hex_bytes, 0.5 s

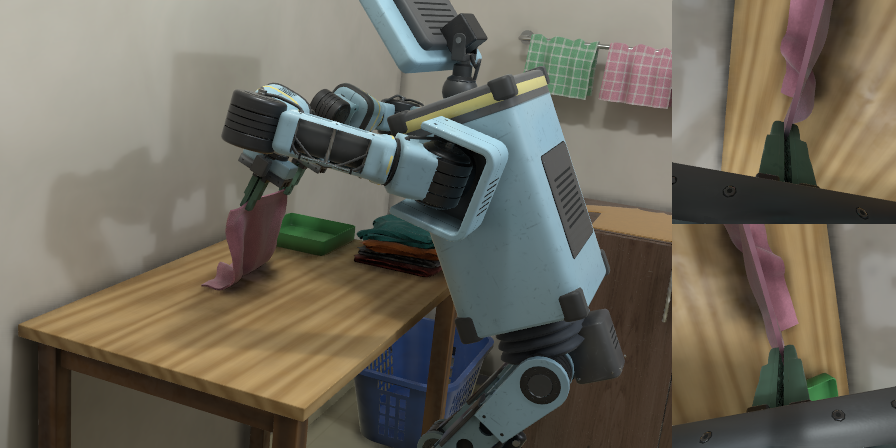R -76 466 2017, -41 91 3, -84 -39 38, 3. L -148 466 1849, -39 92 6, 84 39 -37, 3. Base. Camera 1461, 2 26 97, 100 -8 0

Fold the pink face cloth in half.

7F958F85E7BB8027FCFAF80AA7485D8517F27E0FCD800800800
